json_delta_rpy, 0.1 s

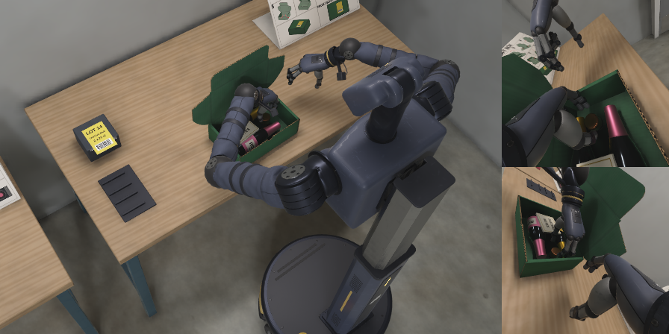R 522 -217 913, 10 10 -99, 68 72 14, 82, tips 15 -2 124, 24 95 126, 7 96 125, -10 40 66, -22 39 60. L 530 -60 847, 0 0 -100, -24 97 0, 49, tips 15 -15 124, 23 -78 125, 7 -82 125, -10 -41 65, -22 -40 58. Base. Camera -375 770 2502, 39 -34 -86, -60 -80 4

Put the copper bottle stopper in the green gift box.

{"left": {"position": {"x": -2.9, "y": 1.6, "z": 16.3}, "grip": 0.50, "middle": {"middle_x": 0.0, "middle_y": 1.7, "middle_z": 0.0}, "ring": {"ring_x": 0.0, "ring_y": 1.1, "ring_z": 0.5}}}
